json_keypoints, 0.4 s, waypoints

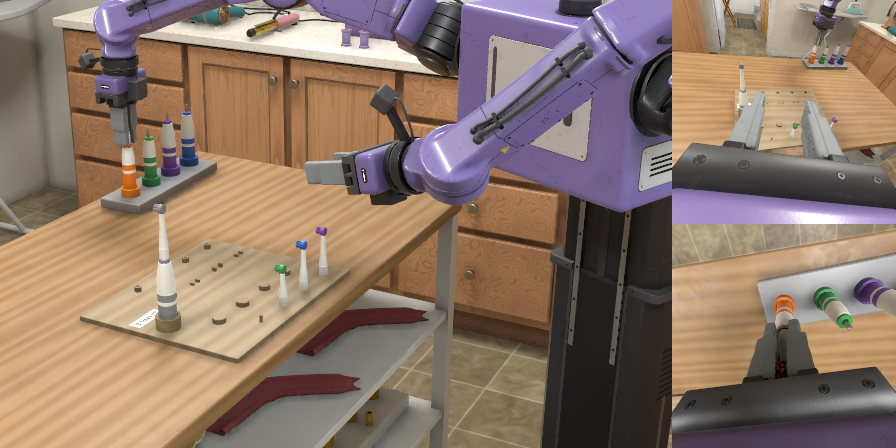R 411 -744 136, 0 0 -100, -89 -45 0, 13. L 480 -37 282, 15 -96 -25, -99 -15 -1, 42. Base. Camera 1300 1019 742, -57 -73 -37, -79 62 0
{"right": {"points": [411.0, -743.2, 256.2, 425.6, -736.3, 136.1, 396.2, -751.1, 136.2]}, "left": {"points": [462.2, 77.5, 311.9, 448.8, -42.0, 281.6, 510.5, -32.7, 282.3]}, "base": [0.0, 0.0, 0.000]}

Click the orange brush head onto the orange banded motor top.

{"right": {"points": [411.2, -743.5, 249.9, 431.7, -733.7, 129.8, 390.6, -754.3, 129.9]}, "left": {"points": [462.2, 77.5, 311.8, 448.8, -42.0, 281.5, 510.5, -32.7, 282.1]}}
